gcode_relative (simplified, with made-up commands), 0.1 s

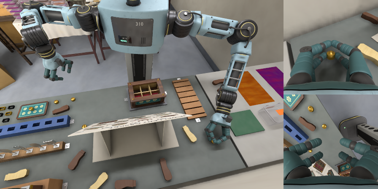R 312 -338 181, 0 0 -100, -95 30 0, 35, tips 19 -25 110, 19 26 110, -19 26 110, -19 -26 110. L 509 446 35, 85 -20 -48, -22 -97 0, 0, tips 19 8 128, 19 -5 127, -19 -16 131, -19 18 131. Base. Camera 731 120 691, -56 -7 -82, -12 99 -1

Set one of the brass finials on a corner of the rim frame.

T2 G91 G1 X-0.7 Y0.7 Z-1.3 A-0.5 B-1.3 C0.0 S7.6
T2 M100 (thumb) 0.0 2.0 0.7
T2 M100 (index) 0.0 -2.8 1.0
T2 M100 (middle) 0.0 -2.9 1.5
T2 M100 (ring) 0.0 3.0 1.1
